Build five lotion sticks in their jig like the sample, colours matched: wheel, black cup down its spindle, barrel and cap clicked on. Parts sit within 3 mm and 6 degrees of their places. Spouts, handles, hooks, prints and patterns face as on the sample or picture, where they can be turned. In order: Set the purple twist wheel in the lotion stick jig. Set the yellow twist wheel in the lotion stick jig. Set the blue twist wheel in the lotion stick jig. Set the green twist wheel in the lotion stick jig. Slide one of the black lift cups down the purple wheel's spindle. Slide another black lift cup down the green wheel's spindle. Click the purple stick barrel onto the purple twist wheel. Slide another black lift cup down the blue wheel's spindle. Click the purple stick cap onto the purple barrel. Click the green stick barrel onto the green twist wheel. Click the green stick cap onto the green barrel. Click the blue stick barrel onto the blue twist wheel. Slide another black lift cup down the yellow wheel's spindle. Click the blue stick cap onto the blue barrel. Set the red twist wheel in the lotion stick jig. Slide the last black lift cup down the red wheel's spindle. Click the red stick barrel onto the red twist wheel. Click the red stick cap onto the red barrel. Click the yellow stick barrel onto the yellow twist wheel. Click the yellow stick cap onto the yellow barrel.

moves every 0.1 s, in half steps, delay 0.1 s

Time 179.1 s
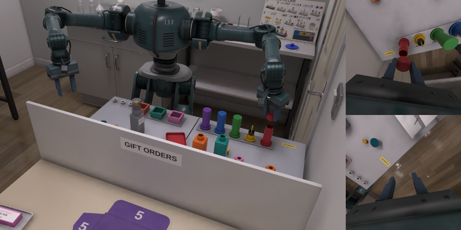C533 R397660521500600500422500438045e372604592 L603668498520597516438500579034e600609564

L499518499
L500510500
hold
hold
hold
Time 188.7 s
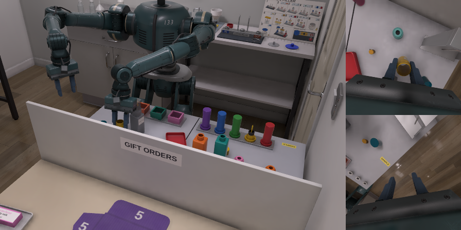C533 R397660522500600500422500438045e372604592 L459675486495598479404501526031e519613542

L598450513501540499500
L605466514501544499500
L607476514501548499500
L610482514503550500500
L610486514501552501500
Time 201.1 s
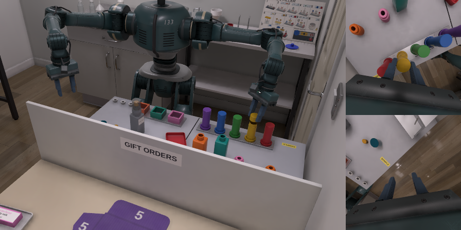C533 R397660521500600500422500438045e372604592 L587672504483598491453500588034e613618582

hold
L499506499499500501500
L499512499
L500516500
L500516500
L500518500
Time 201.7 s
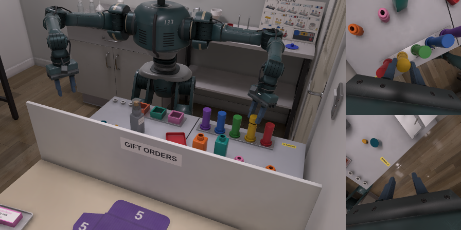C533 R397660521500600500422500438045e372604592 L587675504482598490453500588034e613618582

L500518500
L500516500
L500512500
L500508500
hold
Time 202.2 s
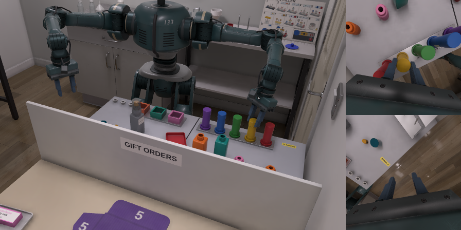C533 R397660521500600500422500438045e372604592 L587678504482598490453500588034e613619582

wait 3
L501514501
L500520503
L501526504
L503530503503500500500
L503530503
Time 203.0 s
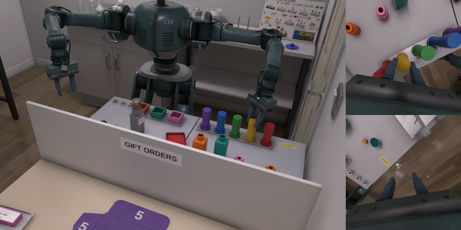C533 R397660522500600500422500438045e372604592 L587679504482598489453501588034e613619582

L503528503
L503520503
L503512503
L503510503
hold
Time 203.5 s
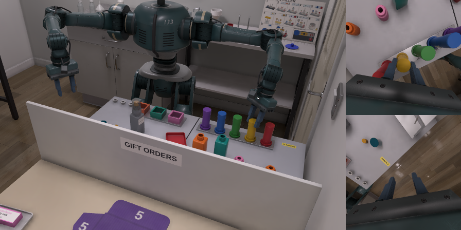C533 R397660521500600500422500438045e372604592 L587679504481598489453500588034e613619582

hold
L501506501503500500514
L503504500
L503502500501500499500
L500494500
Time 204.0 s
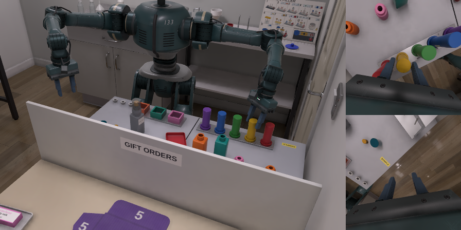C533 R397660521500600500422500438045e372604592 L587679504481598490453500588048e613619582

L499484501e497490500
L500474500
L500450500
L501430501503500497522
L503424500506500492500
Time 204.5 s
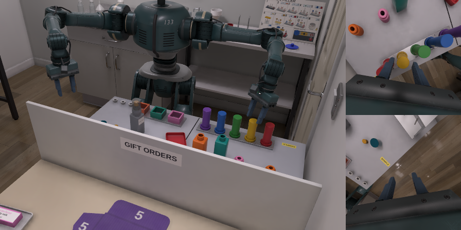C533 R397660521500600500422500438045e372604592 L587669504482598491453500588049e613617582

L504436501509500486500
L504462501510500482500
L506486503511500477500
L504500501510500482500
L501502501506500489500
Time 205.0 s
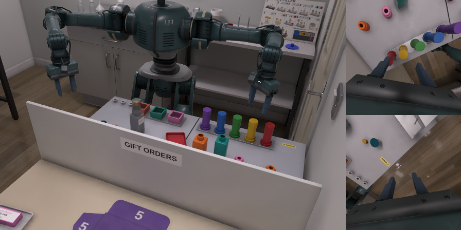C533 R397660521500600500422500438045e372604592 L588660504498600499453500588070e610613576

L501502501503500494500
hold
hold
hold
hold
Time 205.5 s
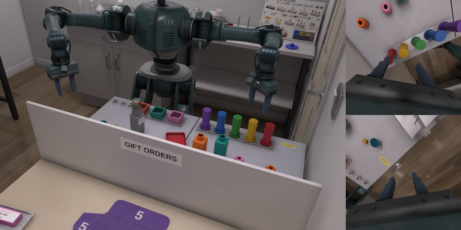C533 R397660521500600500422500438045e372604592 L589660504501600501453500588070e609613575

hold
hold
hold
hold
hold
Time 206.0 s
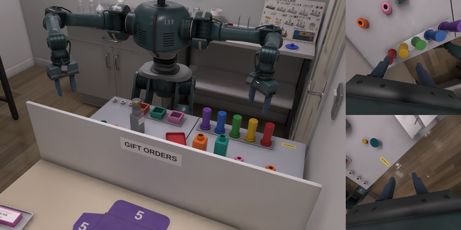C533 R397660521500600500422500438045e372604592 L589660504500600501453500588070e609613575

done
